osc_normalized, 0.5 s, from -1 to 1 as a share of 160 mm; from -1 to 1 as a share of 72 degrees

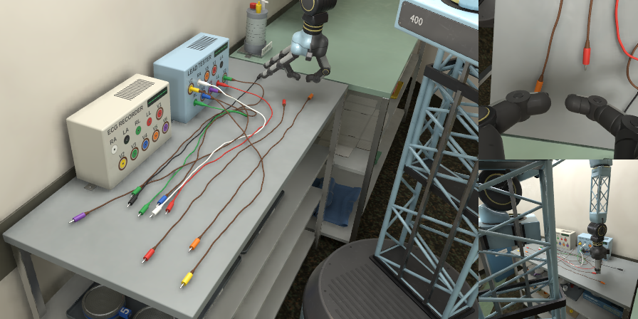R 125 -495 82, -3 -13 -99, 77 -64 6, 16, tips 0 -21 158, 30 125 157, 0 18 160, -30 125 157. Base. Camera 1052 678 790, -42 -70 -57, -87 49 4

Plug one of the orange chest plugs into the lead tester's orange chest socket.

[-0.162, -0.006, -0.095, 0.007, 0.004, -0.134, 0.79, 0.000, 0.000, 0.000, 0.000, 0.000, 0.000, 0.000, 0.000, 0.000, 0.000, 0.000, 0.000, 0.000, 0.000, 0.000]
